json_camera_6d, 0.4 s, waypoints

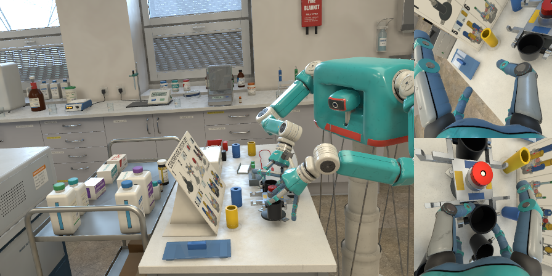R 243 172 1441, -36 93 -10, -64 -17 75, 43, tips 0 -28 123, 76 0 122, 0 29 122, -81 0 120. L 204 184 1188, -63 58 51, 43 -28 86, 64, tips 0 40 123, 96 0 109, 0 -38 123, -93 0 111. Base. Camera 679, -8 -96 -28
{"right": {"position": [0.243, 0.172, 1.441], "rotation": [-0.675, -0.335, -0.657, -0.642, -0.173, 0.747], "gripper": 0.043, "thumb": [0.000, -0.028, 0.123], "index": [0.076, 0.000, 0.122], "middle": [0.000, 0.029, 0.122], "ring": [-0.081, 0.000, 0.120]}, "left": {"position": [0.204, 0.184, 1.188], "rotation": [-0.645, -0.761, 0.071, 0.429, -0.284, 0.857], "gripper": 0.064, "thumb": [0.000, 0.040, 0.123], "index": [0.096, 0.000, 0.109], "middle": [0.000, -0.038, 0.123], "ring": [-0.093, 0.000, 0.111]}, "base": [0.000, 0.000, 0.000]}

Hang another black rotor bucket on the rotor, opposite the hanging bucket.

{"right": {"position": [0.244, 0.180, 1.443], "rotation": [-0.676, -0.335, -0.657, -0.641, -0.173, 0.748], "gripper": 0.029, "thumb": [0.000, -0.010, 0.115], "index": [0.075, 0.000, 0.122], "middle": [0.000, 0.004, 0.111], "ring": [-0.085, 0.000, 0.117]}, "left": {"position": [0.204, 0.184, 1.188], "rotation": [-0.645, -0.761, 0.071, 0.429, -0.284, 0.858], "gripper": 0.065, "thumb": [0.000, 0.040, 0.123], "index": [0.097, 0.000, 0.108], "middle": [0.000, -0.039, 0.123], "ring": [-0.096, 0.000, 0.109]}, "base": [0.000, 0.000, 0.000]}
